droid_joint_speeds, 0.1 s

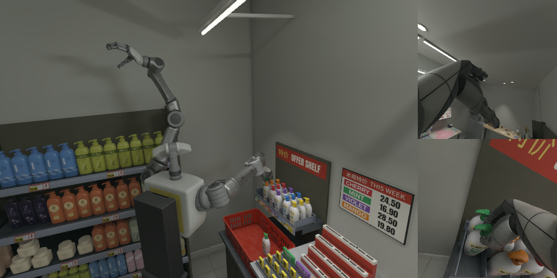R joints 90 30 -93 34 -113 65 -89, 892 -223 1055, 21 4 -98, 58 -81 9, 18, tips 16 33 134, 26 67 135, 7 66 135, -11 47 60. L joints 150 15 62 59 144 -56 70, 60 358 2043, -63 76 -17, 57 29 -77, 104, tips 9 10 133, 25 -112 135, 6 -113 135, -11 -113 131. Torso joints 800. Base. Camera -729 -760 1855, 81 54 -25, 54 -84 -7

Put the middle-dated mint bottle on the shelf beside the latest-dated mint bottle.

[0.00, 0.00, 0.00, 0.00, 0.00, 0.00, 0.00, 0.97, -0.017, -0.173, 0.066, 0.020, 0.092, 0.036, 0.006, 0.086, 0.041, 0.000, 0.000, 0.000, 0.00, 0.00, 0.00, 0.00, 0.00, 0.00, 0.00, 0.00, 0.000, 0.000, 0.000, 0.000, 0.000, 0.000, 0.000, 0.000, 0.000, 0.000, 0.000, 0.000, 0.000, 0.000, 0.000, 0.00]
